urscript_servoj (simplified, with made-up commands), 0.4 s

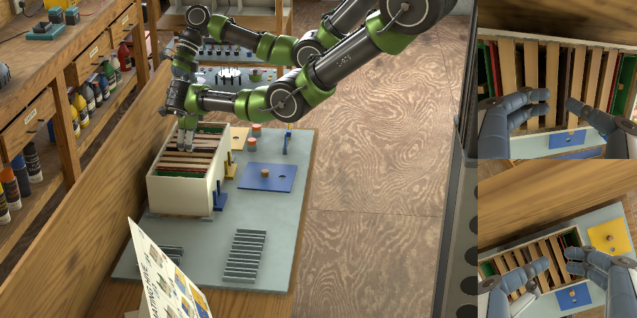R joints 11 32 75 39 -91 97, 708 -272 254, 20 -5 -98, -26 -96 -1, 20, tips 0 -19 130, 12 18 131, -12 18 131. L joints -25 40 43 51 -64 94, 656 -151 163, 11 -21 -97, -5 -98 20, 20, tips 0 19 129, 12 -18 131, -12 -18 131. Torso joints 825. Base. Camera 196 1521 1089, 16 -85 -49, -99 -16 -4
right: servoj([0.1890, 0.5629, 1.3073, 0.6860, -1.5903, 1.6872])
right: rq_move(215)
right: set_thumb([0.000, -0.019, 0.130])
right: set_index([0.012, 0.018, 0.131])
right: set_middle([-0.012, 0.018, 0.131])
left: servoj([-0.4337, 0.7045, 0.7511, 0.8835, -1.1083, 1.6463])
left: rq_move(215)
left: set_thumb([0.000, 0.019, 0.129])
left: set_index([0.012, -0.018, 0.131])
left: set_middle([-0.012, -0.018, 0.131])
set_torso([0.825])
set_base([0.000, 0.000, 0.0000])

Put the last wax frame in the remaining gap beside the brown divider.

right: rq_move(216)
right: set_middle([-0.012, 0.019, 0.131])
left: servoj([-0.4847, 0.5649, 1.1165, 0.7761, -1.5526, 1.6599])
left: rq_move(214)
left: set_index([0.012, -0.018, 0.130])
left: set_middle([-0.012, -0.017, 0.131])
set_base([0.000, 0.000, 0.0002])
